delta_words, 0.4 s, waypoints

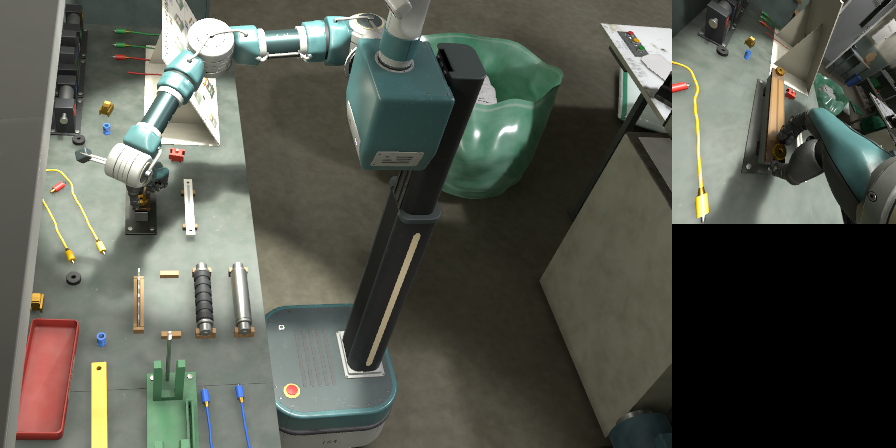R -201 1291 1248, 0 100 2, 20 -1 98, 33, tips 15 23 125, 24 70 125, 6 71 125, -10 40 66, -21 39 60. Base. Camera 1389, 13 72 69, 98 -18 0

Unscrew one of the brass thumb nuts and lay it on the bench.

R left 1 away 1 cw 53 tipleft 1 close 1t500499500i500500500m500500500r500499499l500500500 B500500500
